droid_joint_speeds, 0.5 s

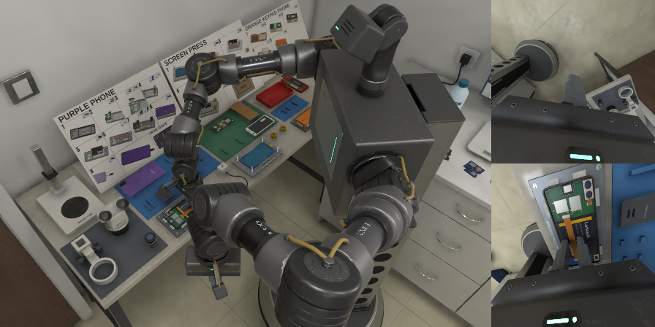R joints 85 6 -110 83 -70 -3 126, 516 -62 858, 0 -1 -100, 66 -75 1, 16. L joints 130 47 -124 123 -73 21 66, 440 333 1106, 0 0 -100, 100 -9 0, 0. Torso joints 788. Base. Camera 411 741 1967, -6 -66 -75, -100 9 0

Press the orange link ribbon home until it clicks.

[-0.04, -0.01, -0.02, -0.04, 0.02, -0.02, -0.03, 1.00, 0.00, 0.00, 0.00, 0.00, 0.00, 0.00, 0.00, 1.00, 0.000, 0.000, 0.000, 0.000]
